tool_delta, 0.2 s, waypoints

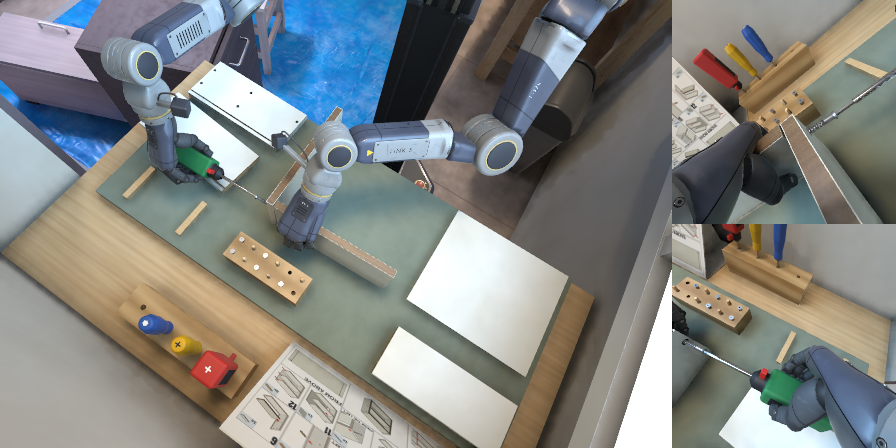R -231 728 402, 48 86 19, -44 42 -79, 36, tips 15 21 125, 21 72 126, 4 72 125, -13 71 122, -28 70 109. L -30 776 273, 2 100 3, 54 -3 84, 9, tips 16 -28 124, 21 -52 125, 7 -52 126, -12 -52 122, -27 -51 109. Base. Camera 840, 7 93 35, 100 -7 0

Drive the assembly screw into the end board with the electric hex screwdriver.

R505501500500500500486t500529491i499483496m501494498r500496500l500498500 L500503510498501499491t505454476i498524487m499516491r501506497l501502499 B500500500
